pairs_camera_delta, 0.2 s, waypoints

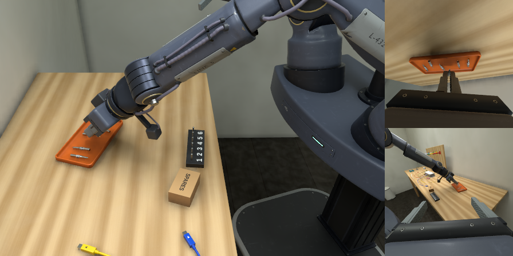R 77 -324 959, -54 69 -48, -83 -35 43, 110. L -226 4 795, -64 41 66, -46 49 -74, 6. Camera 554, 3 -78 -62

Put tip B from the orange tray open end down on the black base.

R: position x=+0 y=+0 z=+0 rotation rx=+0.0 ry=+0.0 rz=+0.1 | L: position x=+22 y=-16 z=-18 rotation rx=-12.6 ry=+7.9 rz=+9.4 grip=-6
